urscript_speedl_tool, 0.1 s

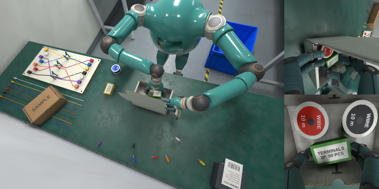R -5 804 344, -6 99 -11, -94 -2 34, 100, tips 0 -59 146, 12 58 147, -12 58 147. L 36 730 243, -65 71 25, -67 -70 25, 30, tips 0 25 130, 12 -23 130, -12 -22 130. Base. Camera 824, -11 91 39, 99 12 0

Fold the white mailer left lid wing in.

speedl(in_tool([0.009, 0.004, -0.056, 0.00, 0.00, 0.00]), a=5) # right
rq_move(50) # right
set_thumb([0.000, 0.000, 0.000]) # right
set_index([0.000, 0.000, 0.000]) # right
set_middle([0.000, 0.000, 0.000]) # right
speedl(in_tool([-0.024, -0.030, -0.030, 0.00, 0.00, 0.00]), a=5) # left
rq_move(169) # left
set_thumb([0.000, 0.065, 0.013]) # left
set_index([0.000, -0.073, 0.024]) # left
set_middle([0.000, -0.075, 0.020]) # left
set_base([0.000, 0.000, 0.00])
